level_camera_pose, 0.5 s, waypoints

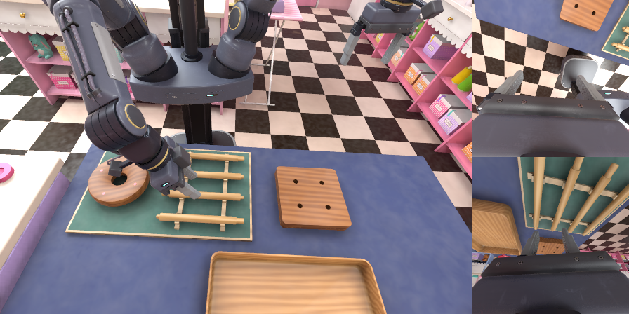R -72 469 281, 46 88 6, -24 6 97, 46. L 356 286 565, 0 100 0, -99 0 -17, 110. Camera 610, 5 79 62, 100 -6 0
R482617320546588506476506597046 L589572391500600500401500483110

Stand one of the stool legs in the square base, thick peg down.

R485634311553585499503500600046
